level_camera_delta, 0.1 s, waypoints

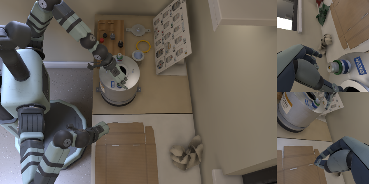R -60 1216 329, 0 100 0, 74 0 68, 0, tips 13 37 104, 14 46 105, 5 37 57, -8 35 50. L 27 1225 591, 32 93 19, -54 2 84, 54, tips 14 6 104, 12 -86 104, 5 -37 62, -8 -33 56. Base. Camera 2264, 8 91 40, 100 -9 0

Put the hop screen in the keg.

R500500500500500500501t500502499i500497499m500500500r500500500 L500500500500500500506t500504500i500497500m500500500r500500499
